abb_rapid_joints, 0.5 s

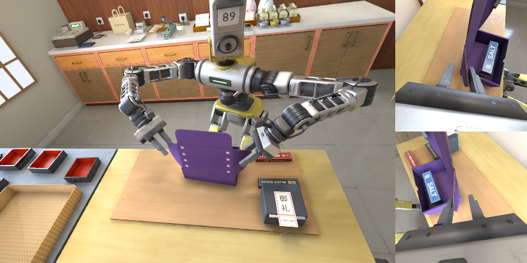R joints 103 29 -95 79 -50 59 -56, 520 7 175, 4 71 -71, 99 9 15, 34. L joints -19 99 31 118 118 -53 -34, 433 267 174, 46 -55 -70, -84 -52 -15, 34. Torso joints 284. Base. Camera 825 436 700, -55 -49 -67, -56 82 -13
T_ROB_R: MoveAbsJ [103.3,28.9,-94.6,79.4,-49.7,58.6,-55.6], vmax, fine, tool0;
T_ROB_R: g_MoveTo 34.1;
T_ROB_L: MoveAbsJ [-19.0,98.6,30.8,117.6,118.5,-53.2,-34.4], vmax, fine, tool0;
T_ROB_L: g_MoveTo 34.1;
Set_torso [284.3];
Set_base [0.0,0.0,0.0];

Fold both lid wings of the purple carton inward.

T_ROB_R: MoveAbsJ [122.0,25.5,-113.2,92.3,-61.1,43.3,-0.1], vmax, fine, tool0;
T_ROB_L: MoveAbsJ [-13.4,105.3,30.1,126.7,96.6,-57.9,25.3], vmax, fine, tool0;
